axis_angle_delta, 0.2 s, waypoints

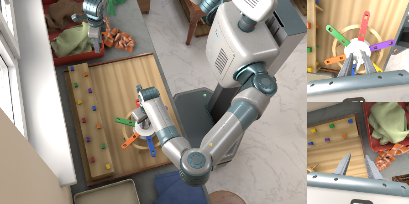R 612 -274 223, 0 0 -100, -36 -93 0, 52. L 491 145 137, 0 0 -100, -94 -34 0, 32. Base. Camera 717 677 1465, -20 -42 -89, -95 29 7

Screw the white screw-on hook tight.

right position: 0.0 0.0 0.0
left position: 0.0 0.0 -0.1; rotation: 0.02 0.03 -1.00 1.5; gripper: 6.0
base: 0.0 0.0 0.0
